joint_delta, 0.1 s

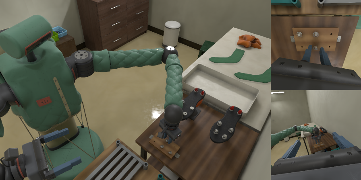R joints 53 35 -17 127 -80 60 -11, 621 -82 406, 17 98 -7, 98 -17 9, 110. L joints 85 65 -83 116 -91 93 -45, 680 355 45, 0 0 -100, -99 10 0, 27. Torso joints 483. Camera 969 -133 928, -54 48 -70, 66 75 1

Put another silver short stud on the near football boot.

L493500498500493493500500
